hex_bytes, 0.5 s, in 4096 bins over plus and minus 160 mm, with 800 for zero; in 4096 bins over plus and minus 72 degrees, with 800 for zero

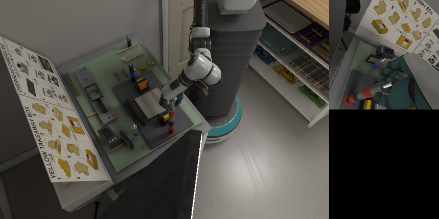R 22 875 558, 0 100 0, -95 0 -30, 19, tips 15 28 124, 24 62 125, 7 63 125, -10 43 56, -22 42 51. Base. Camera 1948, -1 85 53, 100 1 0

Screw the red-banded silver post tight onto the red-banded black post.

8018078058077FE1E0B5C7F57BD8078018468058008408068027F582F8007F2823800800800
